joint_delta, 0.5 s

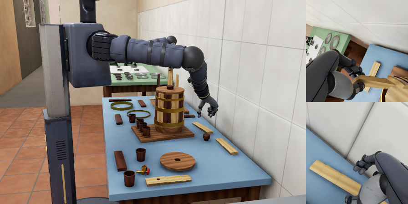R joints 85 34 -115 85 54 -36 80, 625 -130 98, -6 23 -97, 100 2 -6, 54, tips 15 12 124, 24 81 125, 6 81 125, -10 40 66, -22 39 59. L joints 74 31 -54 50 26 -90 52, 705 425 260, -17 11 -98, -67 -74 3, 5, tips 15 -36 124, 25 -55 126, 7 -57 125, -10 -43 56, -22 -41 51. Torso joints 731. Base. Camera -213 -1278 559, 40 87 -27, 91 -41 2

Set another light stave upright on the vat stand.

R445473503450374471594501t500500500i500500500r500500500l501500500 L500487497469489515510495t503477491i497512495m498510495r500501500l500500500 B500500500
